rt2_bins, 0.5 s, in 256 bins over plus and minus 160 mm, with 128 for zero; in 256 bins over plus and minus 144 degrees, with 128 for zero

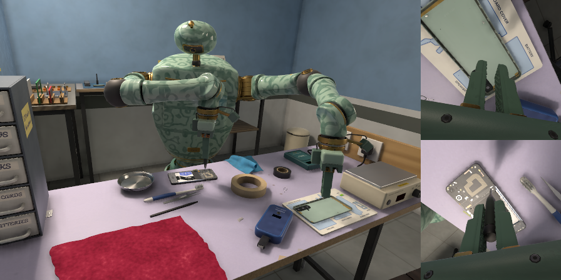R 526 28 97, 1 0 -100, 99 -17 1, 11. L 712 342 71, 13 2 -99, 91 -40 11, 12. Base. Camera 1282 -34 419, -94 9 -34, 8 100 5

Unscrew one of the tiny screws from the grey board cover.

0 128 128 127 128 128 116 255 128 128 128 128 128 128 227 128 128 128
